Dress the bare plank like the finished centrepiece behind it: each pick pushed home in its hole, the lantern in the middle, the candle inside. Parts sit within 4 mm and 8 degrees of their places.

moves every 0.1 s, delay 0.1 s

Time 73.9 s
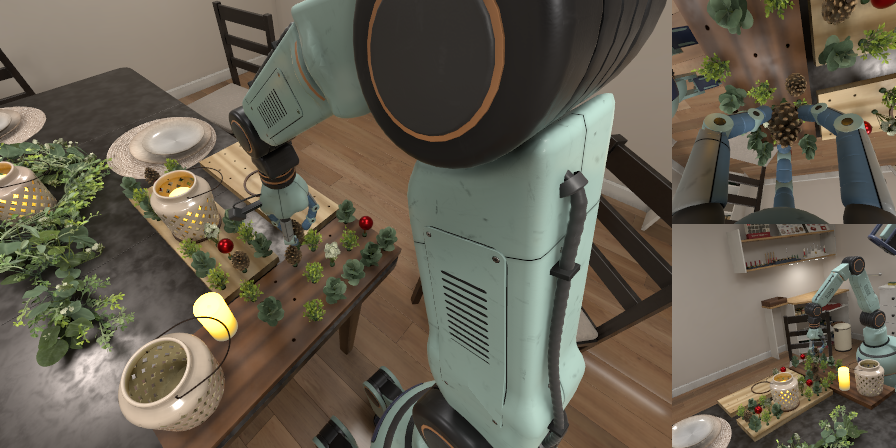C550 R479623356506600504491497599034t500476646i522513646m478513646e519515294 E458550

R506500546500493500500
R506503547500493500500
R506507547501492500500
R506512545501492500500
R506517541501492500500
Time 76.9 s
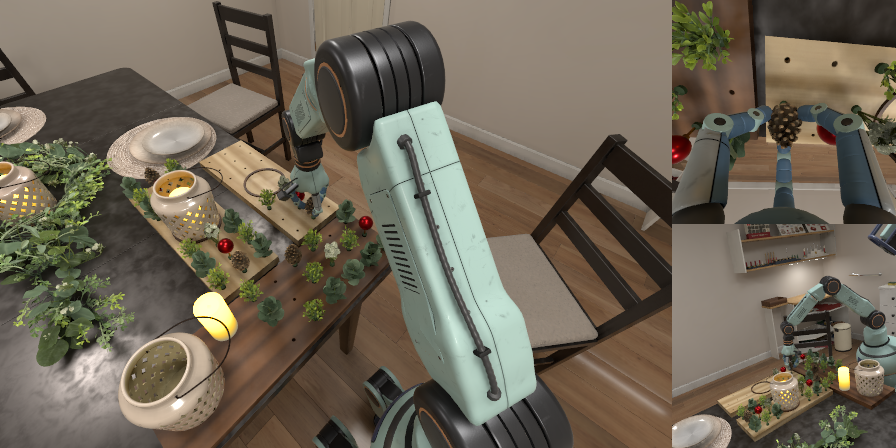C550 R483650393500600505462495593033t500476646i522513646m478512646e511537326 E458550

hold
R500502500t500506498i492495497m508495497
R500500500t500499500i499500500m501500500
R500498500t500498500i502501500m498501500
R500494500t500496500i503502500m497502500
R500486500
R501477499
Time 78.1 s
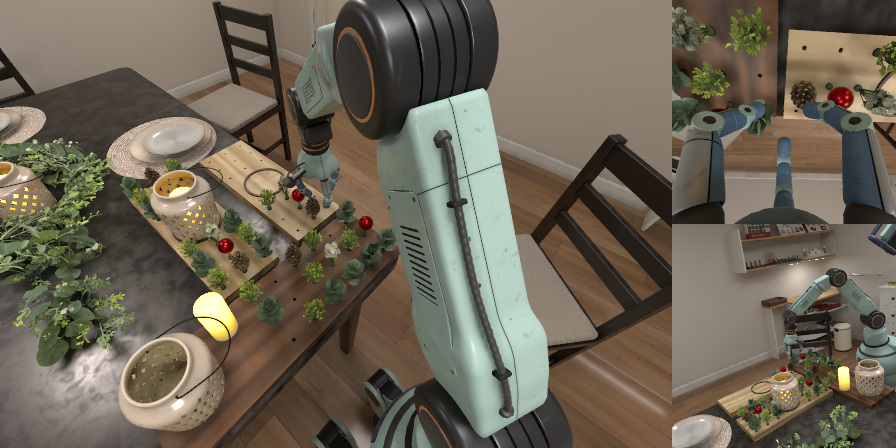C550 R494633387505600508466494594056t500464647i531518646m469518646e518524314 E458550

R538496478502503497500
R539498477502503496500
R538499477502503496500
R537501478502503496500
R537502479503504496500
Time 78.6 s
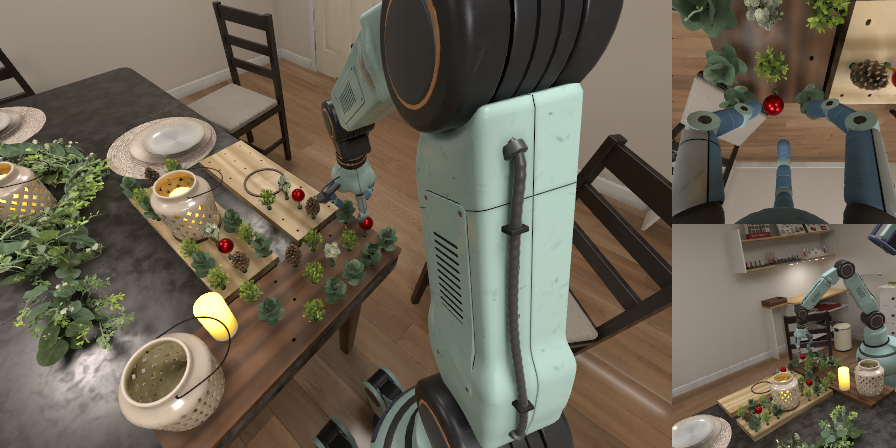C550 R516632376511599512471491595060t500462647i533519646m467519646e525516302 E458550

R535504480503504497500
R531506482502503497500
R522508487502503496500
R514508492503503496500
R507507495
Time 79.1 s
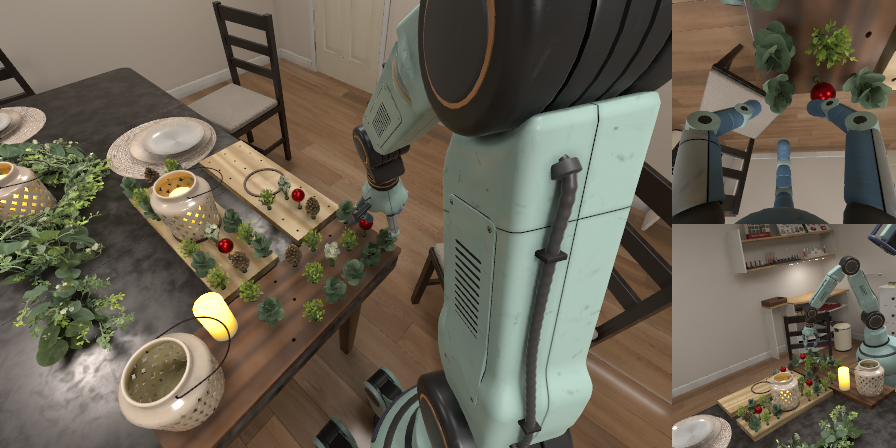C550 R530636368518597517477487596060t500462647i533519646m467519646e528513296 E458550

R503505498
hold
hold
hold
R499512501
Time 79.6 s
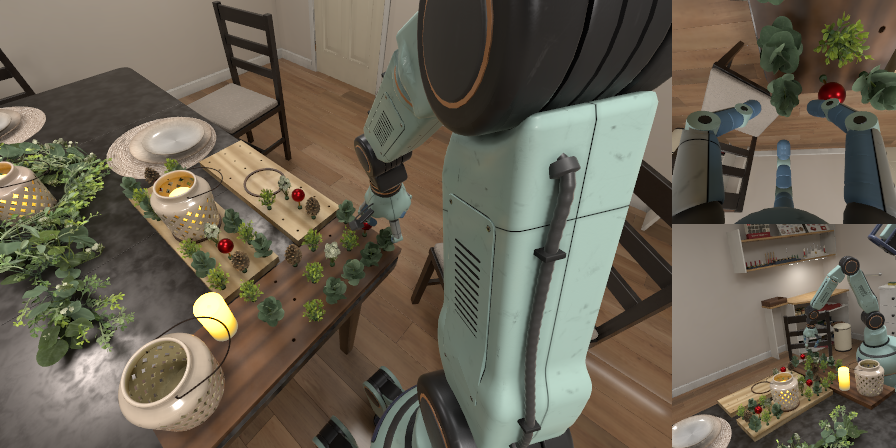C550 R531637367518597517477487596060t500462647i533519646m467519646e528513297 E458550

R499524502
R500529502
R500528501
R500522499
R500515499
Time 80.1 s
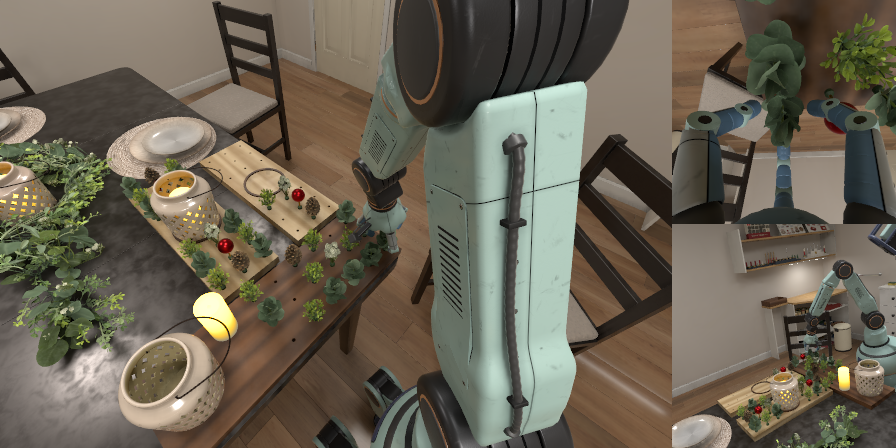C550 R531650368519597517477487597060t500462647i533519646m467519646e525519307 E458550

R500507499
R499502500
hold
R500500500t500505500i496498500m504498500
hold
Rt500505500i496498500
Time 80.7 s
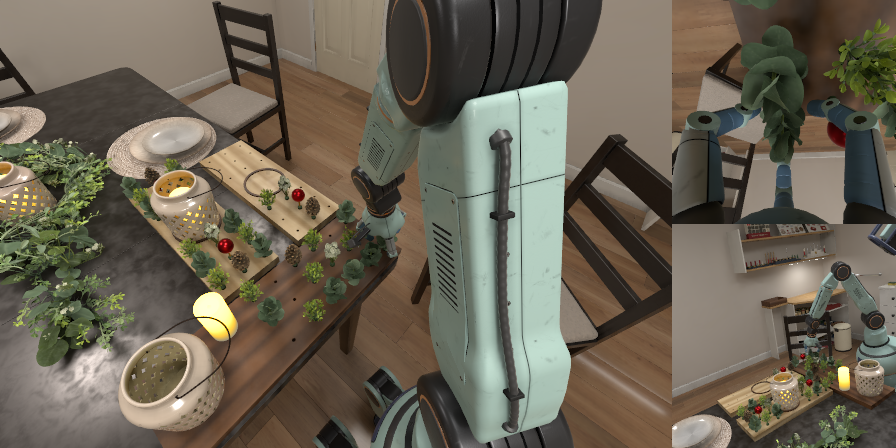C550 R531652368519597517477487596056t500464647i531518646m468518646e525519309 E458550

Rt500505500i496498500m504498500
Rt500499500i496498500m499500500
Rt500499500i496498500
Rt500501500i501500500m500499500
Rt500507498i495497498m508496498
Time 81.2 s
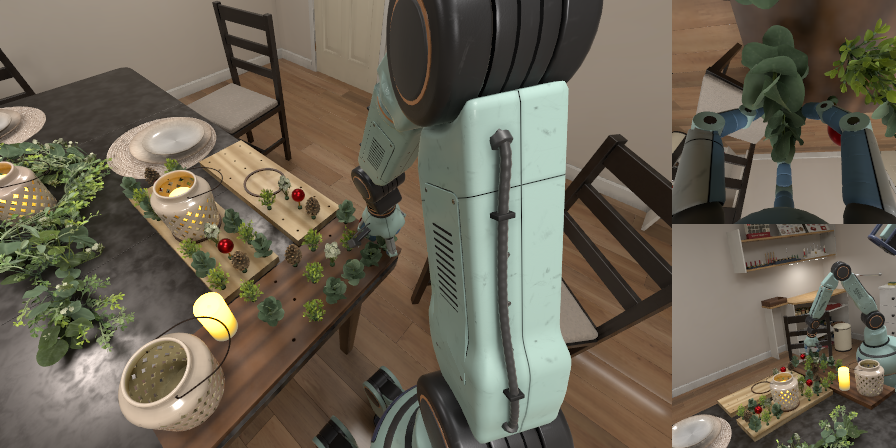C550 R531652368519597517477487596051t500466647i527516646m469518646e525519309 E458550

Rt500513497i489493496m514492496
Rt500515495i484490493m518490493
Rm517490494
R500498500
R500496501m516490494
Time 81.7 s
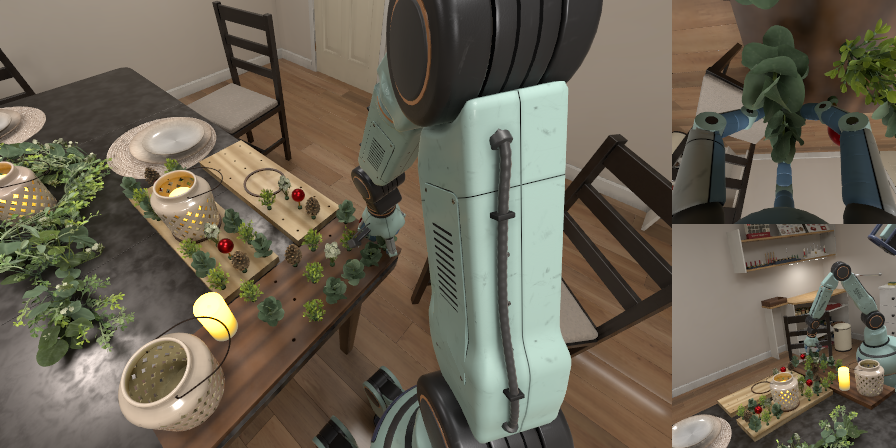C550 R531652368519597517477487596047t500469646i526515646m472517646e525519309 E458550

R500493501i485492494
R500491500
R500488500
R500484500500499500500
R498477501500495500500
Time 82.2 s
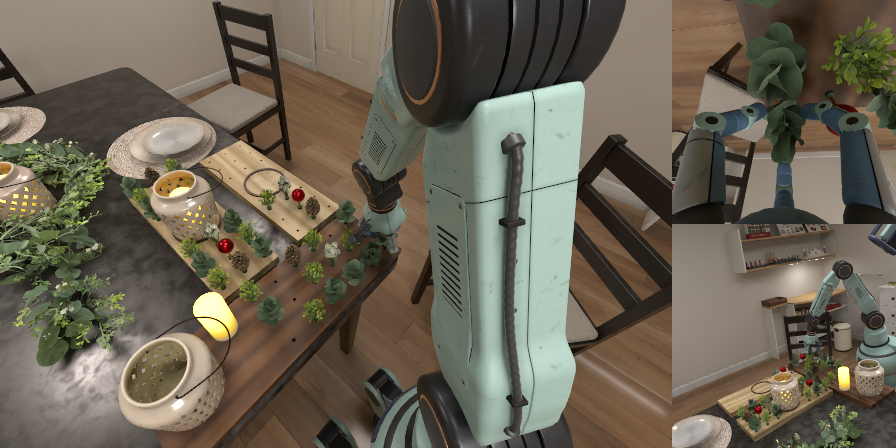C550 R531647368518597517477487596047t500469646i526515646m472517646e526517304 E458550

R494471502500490500500
R481468507500487500500
R468469512500487500500
R460478515500488500500
R455486517500488500500
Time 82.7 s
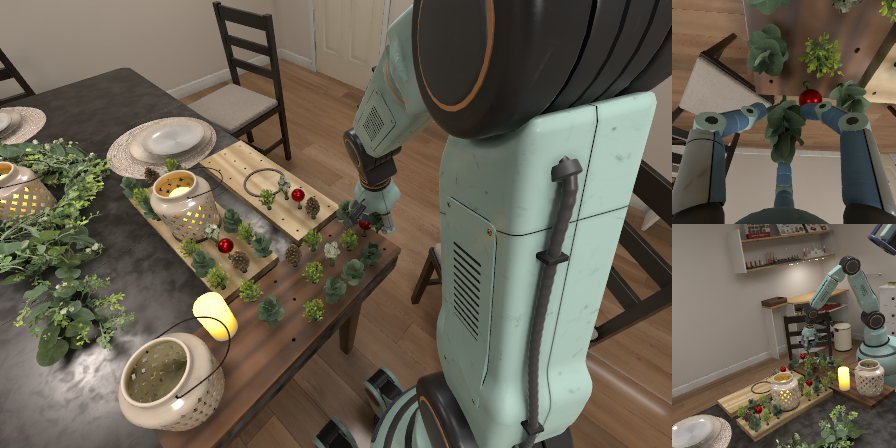C550 R521632371515597521458487590047t500469646i526515646m471517646e526513296 E458550

R453493517499487500500
R452496518500487500500
R452499518500487500500
R452500518500487501500
R453502517500487501500
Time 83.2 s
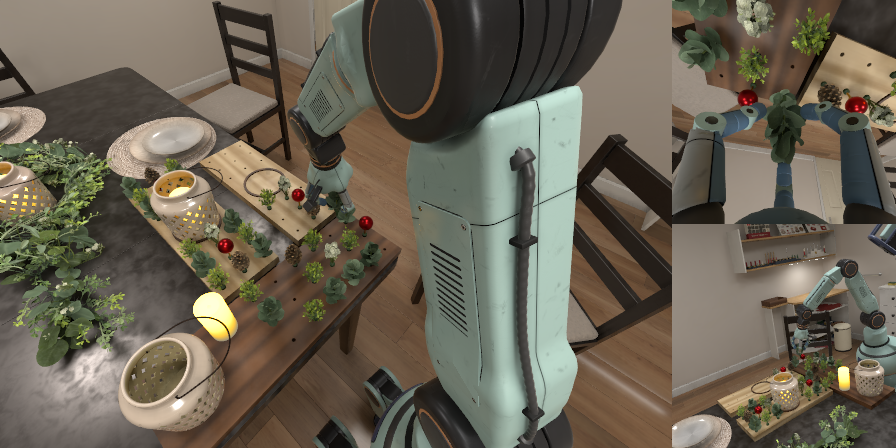C550 R494628380510597523438488577047t500469646i526515646m472517646e518518303 E458550

R453504517500488501500
R453507518500488501500
R455511517501487501500
R462516514501487501500
R471519511500487500500m515489494
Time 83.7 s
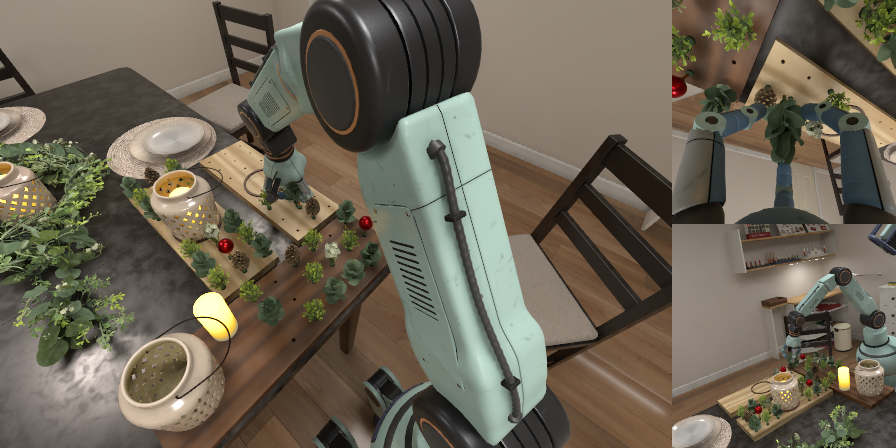C550 R469632389504597525421488560047t500469646i526515646m472517646e507528313 E458550

R483519507500487500500
R492517503500488501500
R497511501501493501500
R499506500
hold
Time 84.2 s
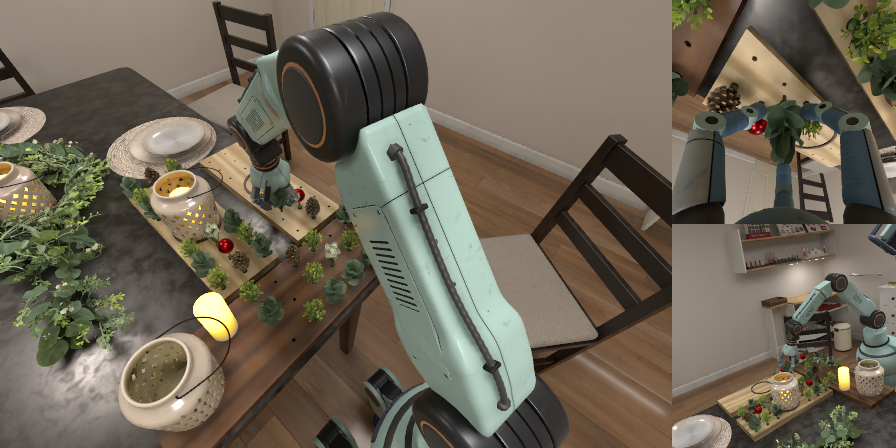C550 R461641392499597526412487545047t500469646i525515646m471516646e504533317 E458550

R501501500
hold
hold
R500508496500500499500
R500515493
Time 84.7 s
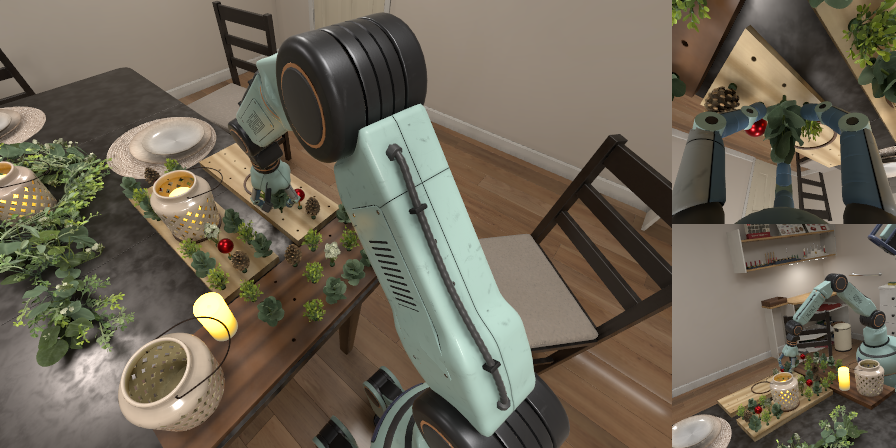C550 R462641392499597526412487545047t500469646i525515646m471516646e504533317 E458550

R499514495501500499500
R500508500
R500505503
R500505504
R500505502
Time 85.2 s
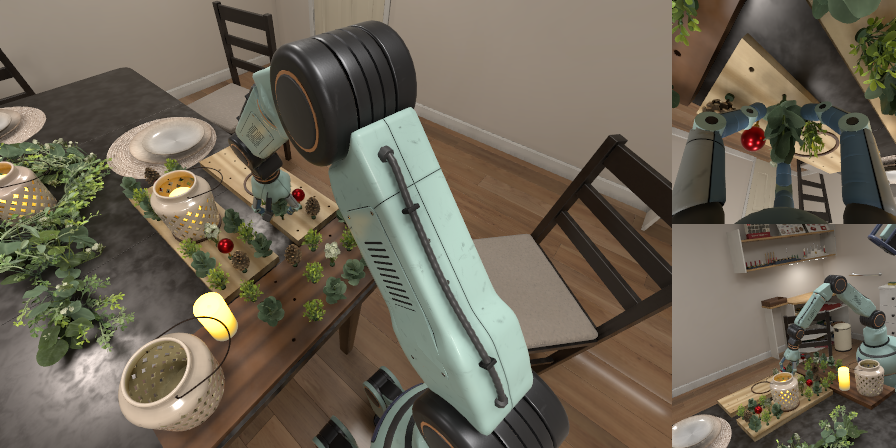C550 R462647391500596527411488545047t500469646i525515646m471516646e502535318 E458550

R500505500
R500507500
R500509500
R500510500
R499511500
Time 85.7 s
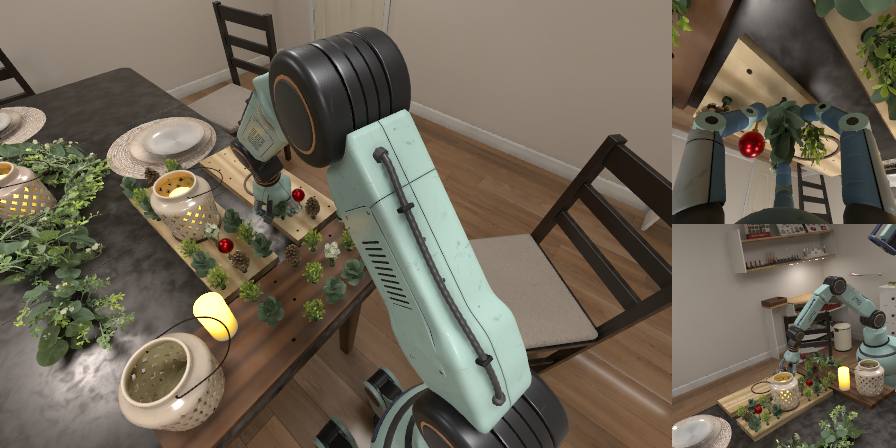C550 R462650391501596527411488545047t500469646i525515645m471516646e501536319 E458550

R499509500
R500507500i486492495m517490494
R500506500
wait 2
R500507500t500518493i481488492m524487490
R500509500t500519493i480487491m525486489
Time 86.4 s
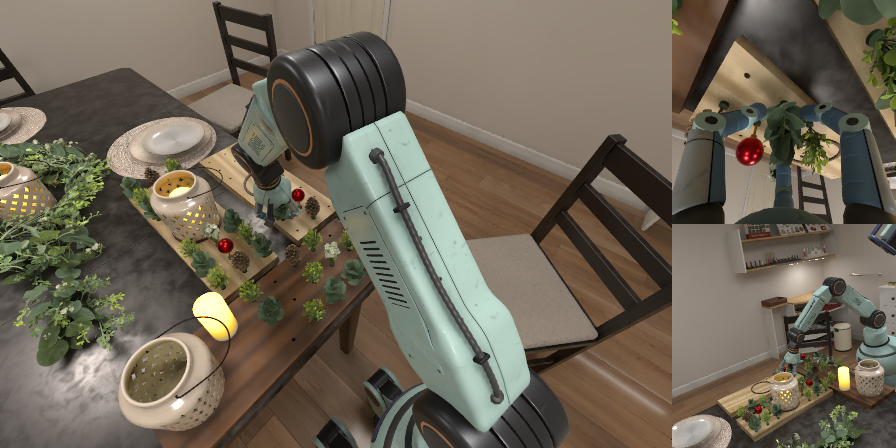C550 R461652391500596527411488545046t500469646i524516645m470517646e501537320 E458550

Rt500519493m526485489
R500510500t500519493i479486490m525486489
hold
hold
R500511500
R500512500
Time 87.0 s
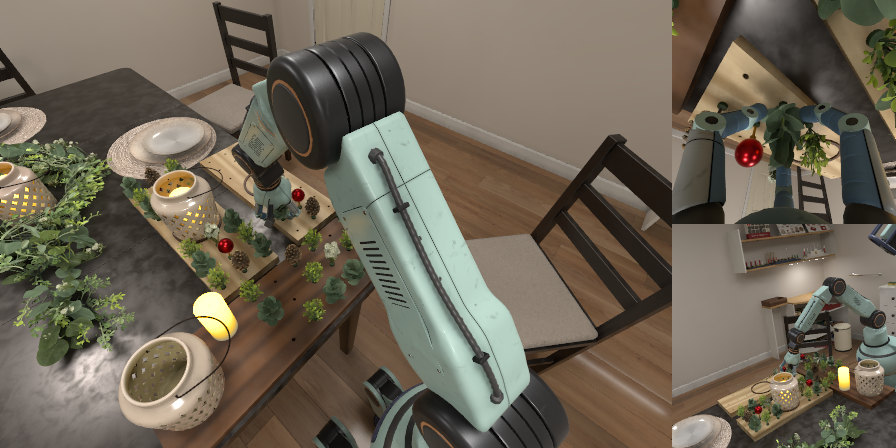C550 R461652391500596528412487545045t500470646i523514644m469517646e501537320 E458550

R501513500
hold
R502512500i482488493
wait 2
R502506500t500509497i491494497m514492496
R502501500t500499500i499500500m500499500
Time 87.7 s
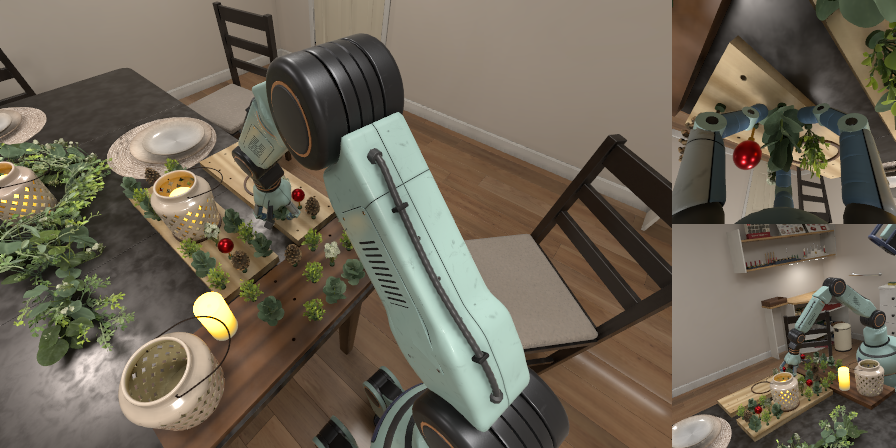C550 R461653391500596528412487545044t500471645i521514643m469517646e501537320 E458550

R502500501t500498500i501501500m498501500
R501501501499500499500t500496500i503501500m497501500
R501501500i502501500
hold
hold
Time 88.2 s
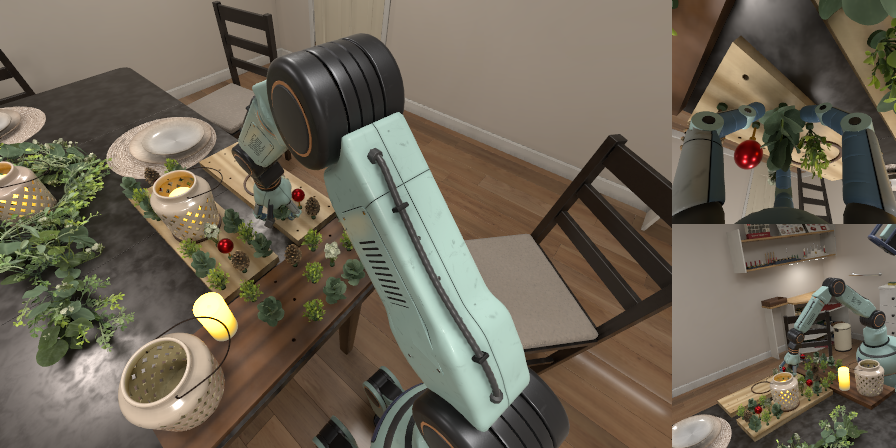C550 R462653391501596526411488545052t500466646i524516643m465519646e501537320 E458550

hold
R500498500
R500494500t500498500i503501501m501500500
R500486500i504502501m503499500
R500478499500498500500i505502502
R499469495499492499500t500498501i505502502m502500501
